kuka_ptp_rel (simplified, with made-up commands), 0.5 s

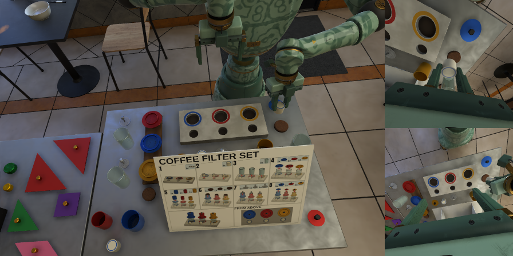R joints 115 41 -89 104 151 -124 108, 441 -183 321, 0 0 -100, 0 100 0, 110. L joints 88 15 -91 90 104 -104 120, 500 28 123, 19 4 -98, -19 98 0, 34. Torso joints 369. Base. Camera 997 -248 838, -52 -5 -85, 5 99 -9

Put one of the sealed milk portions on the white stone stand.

R: PTP_REL {A1 -0.02, A2 -0.09, A3 -0.01, A4 -0.10, A5 -0.01, A6 -0.01, A7 -0.01}
L: PTP_REL {A1 -0.03, A2 0.03, A3 0.02, A4 -0.05, A5 -0.02, A6 0.03, A7 -0.10}
L: GRIP(27.8)
SET_base({forward 9.2, left -113.1, turn_left 12.25})
